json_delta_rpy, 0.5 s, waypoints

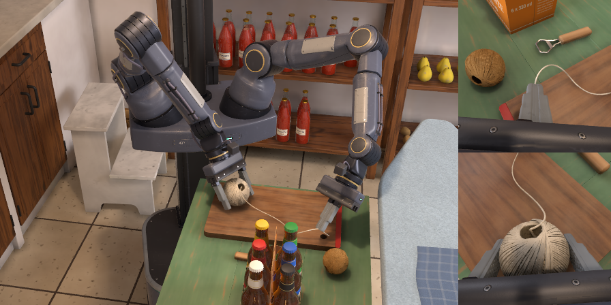R 440 50 822, 48 32 -82, 56 -83 0, 79. L 615 235 845, 43 -58 -69, -81 -59 -1, 0. Base. Camera 1714 -188 1884, -81 14 -57, 17 99 0

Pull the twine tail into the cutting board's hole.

{"right": {"position": {"x": -0.2, "y": -0.2, "z": 0.3}, "grip": 0.69}, "left": {"position": {"x": 0.0, "y": 0.1, "z": 0.0}}}
